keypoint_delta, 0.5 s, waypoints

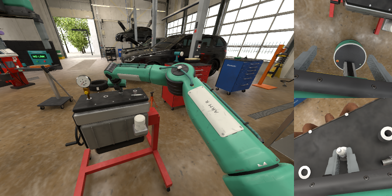R -198 297 673, -3 82 58, 100 0 5, 16. L -400 0 363, 0 100 0, 95 0 32, 110. Camera 335, 0 47 88, 100 0 0

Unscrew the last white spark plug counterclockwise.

R555497523426500439381500465 L501499499499500499498500500
